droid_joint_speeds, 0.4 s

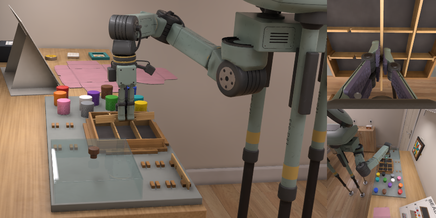R joints 68 102 -72 129 -66 97 -116, 562 -6 85, -6 1 -100, 0 -100 -1, 3. Torso joints 577. Base. Camera 816 1448 576, -23 -92 -30, -97 22 6

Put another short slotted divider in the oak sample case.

[-0.01, 0.00, -0.03, 0.02, -0.03, -0.01, 0.01, 1.00, 0.000, 0.000, 0.000, 0.000]
